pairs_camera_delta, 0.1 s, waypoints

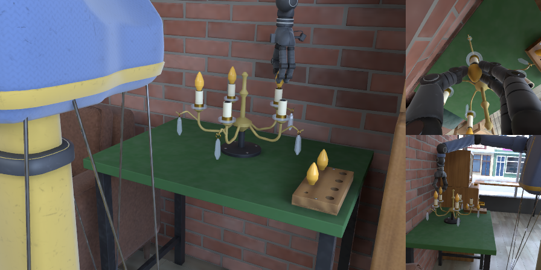R 284 -215 1484, -3 95 31, 20 31 -93, 21, tips 0 -22 176, 15 20 178, -15 23 177. Base. Camera 520, 2 -95 -32

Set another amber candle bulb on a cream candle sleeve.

position x=+2 y=+3 z=+0 rotation rx=-0.7 ry=+24.9 rz=+8.1 grip=-14 thumb thumb_x=+0 thumb_y=+6 thumb_z=-2 index index_x=+0 index_y=-6 index_z=-2 middle middle_x=+0 middle_y=-6 middle_z=-2 | base forward=+0 left=+0 turn_left=+0.0
